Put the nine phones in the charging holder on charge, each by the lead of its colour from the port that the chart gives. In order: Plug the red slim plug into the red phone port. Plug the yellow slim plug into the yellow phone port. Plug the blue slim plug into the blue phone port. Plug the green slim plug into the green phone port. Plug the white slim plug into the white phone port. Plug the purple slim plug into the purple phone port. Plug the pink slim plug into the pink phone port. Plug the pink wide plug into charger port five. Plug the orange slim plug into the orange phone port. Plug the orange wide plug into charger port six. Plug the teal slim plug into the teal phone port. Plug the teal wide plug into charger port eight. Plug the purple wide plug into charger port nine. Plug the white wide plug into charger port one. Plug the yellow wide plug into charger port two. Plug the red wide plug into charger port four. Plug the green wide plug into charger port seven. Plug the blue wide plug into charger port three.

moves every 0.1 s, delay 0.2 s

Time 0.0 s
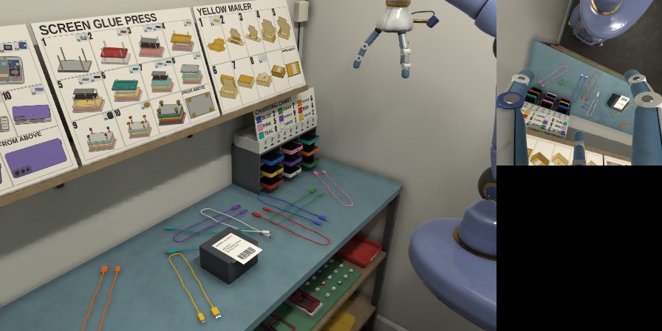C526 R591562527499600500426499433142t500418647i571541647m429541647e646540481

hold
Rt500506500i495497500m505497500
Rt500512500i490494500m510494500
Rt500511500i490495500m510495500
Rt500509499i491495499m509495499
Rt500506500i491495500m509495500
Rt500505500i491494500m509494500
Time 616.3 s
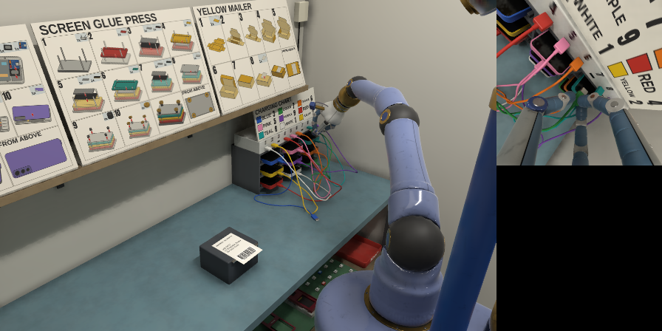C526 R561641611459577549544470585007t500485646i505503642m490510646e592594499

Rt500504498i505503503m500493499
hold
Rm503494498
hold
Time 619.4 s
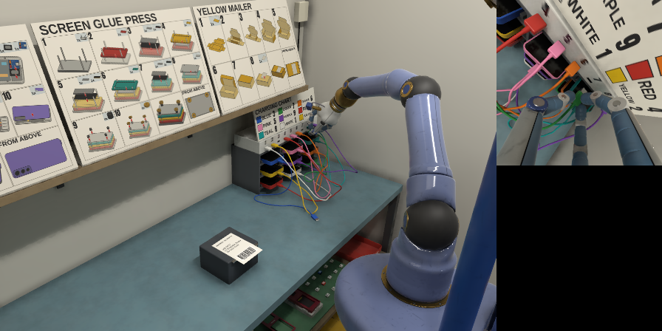C526 R560641612459577549544469584012t500484647i510506644m488510647e607575504

hold
hold
hold
hold
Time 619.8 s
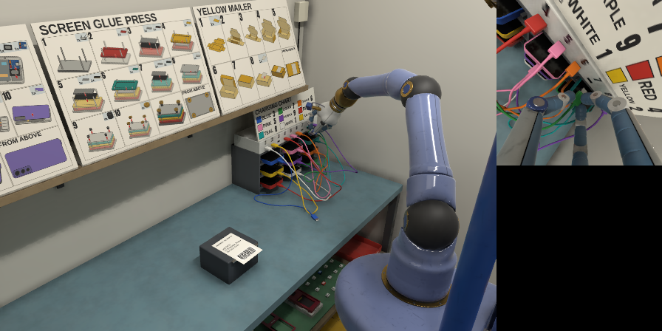C526 R560641612459577549544469584012t500484647i510506644m488510647e607575504

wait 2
R496501502498500499500
R493501505497500499500
R493501505
R495500504
hold
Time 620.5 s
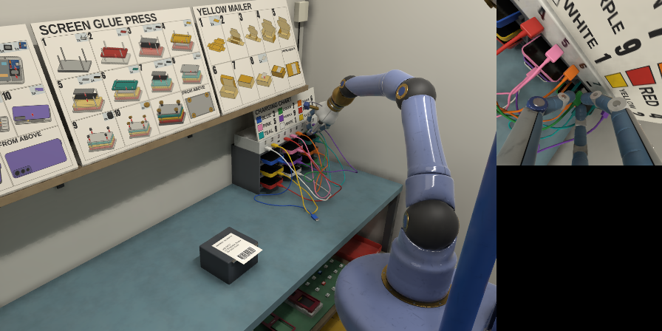C526 R558642613459578547543471585012t500484647i510506644m488510647e605577506

hold
hold
R500499500
hold
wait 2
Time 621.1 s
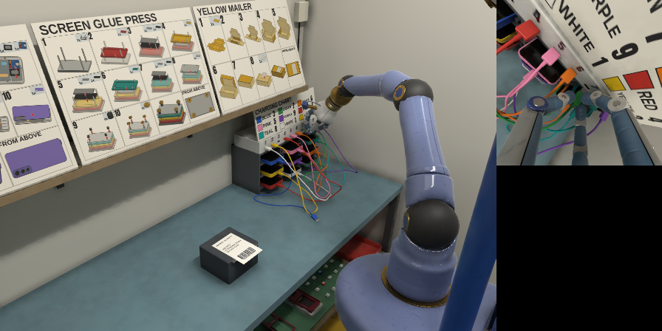C526 R557641614459578547543471585012t500484647i510506644m488510647e604578506

hold
R499500500500499500500
R498499501500498500500
R497499502
R497499502
R498500502
R499500502
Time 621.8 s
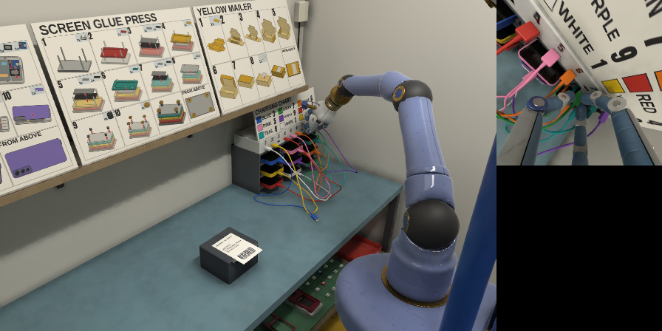C526 R556641614459578546542471586012t500484647i510506644m488510647e604579507

R498500502
hold
Rt500505498m505495497
Rt500506497i499499499m506495496
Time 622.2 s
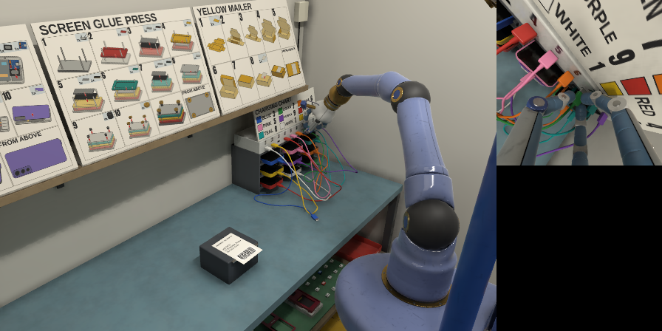C526 R556641615459578546542471586012t500484647i510506644m488510647e603579508

Ri497498499m507494496
Rt500507497i497498498m508493496
Rt500508497i496498498m508492495
Rt500508496i497498498m509491494
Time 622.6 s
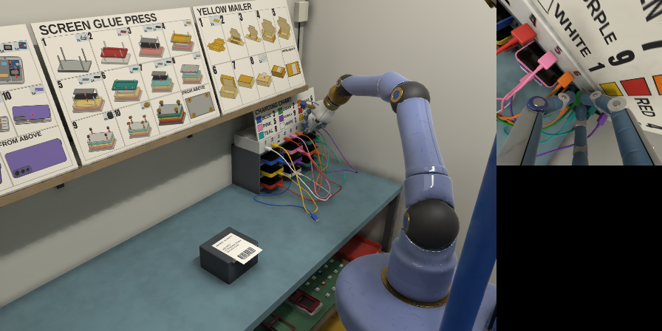C526 R556641615459578546542471586010t500485646i508504643m489510646e603579508

hold
hold
Rm508491495
hold
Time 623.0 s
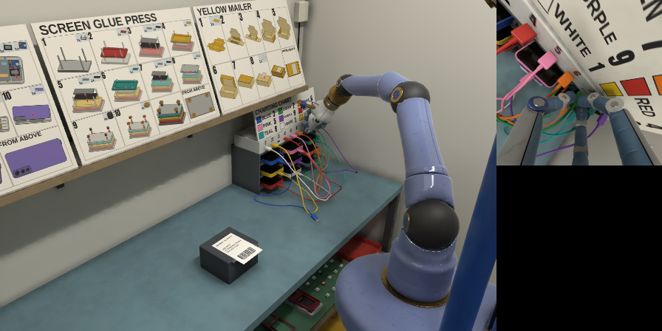C526 R556641615459578546542471586007t500485646i505503642m490510646e603579508

hold
R499501500503498503500t500512494i495497497m512488492
R499502500506498505500t500513494i494497496m514487491
R500502500506498505500t500513493m514486490
R499501500506497505500t500511494i498499499m513487491
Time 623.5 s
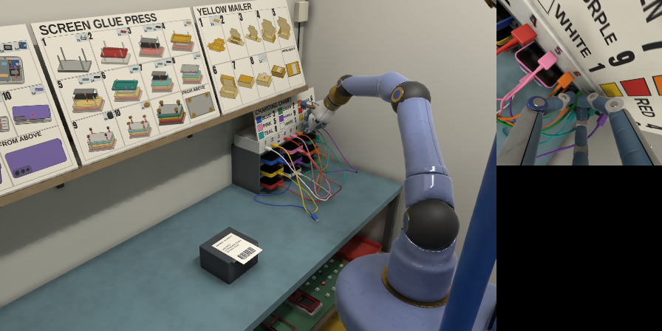C526 R556642615456576548542469586006t500486646i503502641m490510646e606579507

R498501501505497506500t500513494i497499499m514485490
R498501501505498505500i498499499
R498501501503499503500
hold
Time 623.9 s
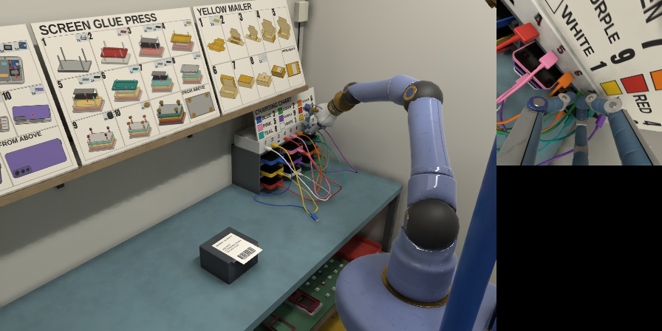C526 R556642615448567554541465584004t500486646i502501640m490510646e613579506

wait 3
Rt499513493i498500499m513484490
hold
hold
R497501502501499501500t499517491i494498497m518480485
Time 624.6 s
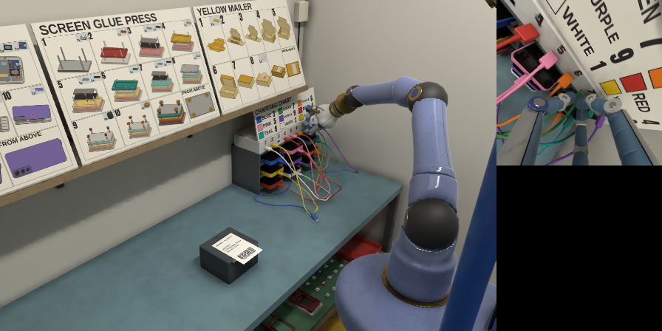C526 R556642615448566554541465584004t500486646i502501640m490510646e613579506

R496501502502499502500t499517490i493497496m519480484
R496501502503499503500t499518490
R495502503503499503500t499518490i495498497m520480484
R495502504502499502500
R494502504502498502500
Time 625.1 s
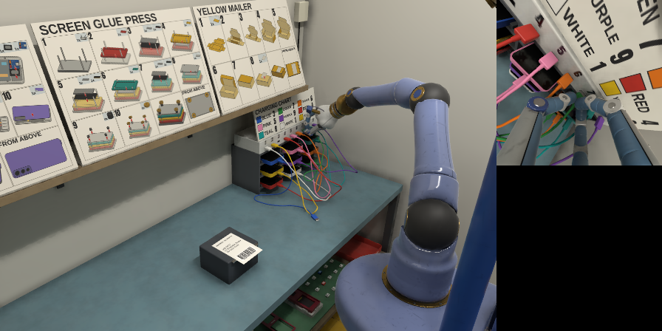C526 R555642615445563555542463583003t500486646i500501639m489510646e616581506

R493501504i492495493m522483483
R494501504
hold
hold
